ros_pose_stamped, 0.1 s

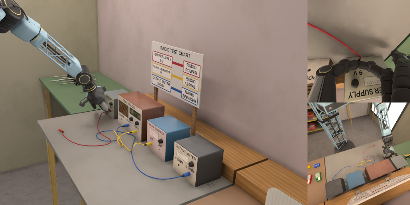R 993 62 45, 51 -10 -86, 44 88 15, 0, tips 0 -11 157, 30 99 174, 0 6 159, -30 98 175. Camera -292 -934 680, 83 44 -34, 48 -88 3
pose: {position: {x: 0.9930, y: 0.0619, z: 0.0447}, orientation: {x: 0.240, y: 0.933, z: 0.014, w: 0.269}}
gripper: {position: 0.0000}
thumb: {thumb_x: 0.0000, thumb_y: -0.0115, thumb_z: 0.1573}
index: {index_x: 0.0303, index_y: 0.0991, index_z: 0.1744}
middle: {middle_x: 0.0000, middle_y: 0.0058, middle_z: 0.1587}
ring: {ring_x: -0.0303, ring_y: 0.0979, ring_z: 0.1752}

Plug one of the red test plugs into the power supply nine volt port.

pose: {position: {x: 0.9937, y: 0.0618, z: 0.0434}, orientation: {x: 0.244, y: 0.932, z: 0.014, w: 0.269}}
gripper: {position: 0.0066}
thumb: {thumb_x: 0.0000, thumb_y: -0.0205, thumb_z: 0.1583}
index: {index_x: 0.0303, index_y: 0.1169, index_z: 0.1633}
middle: {middle_x: 0.0000, middle_y: 0.0169, middle_z: 0.1592}
ring: {ring_x: -0.0303, ring_y: 0.1178, ring_z: 0.1622}
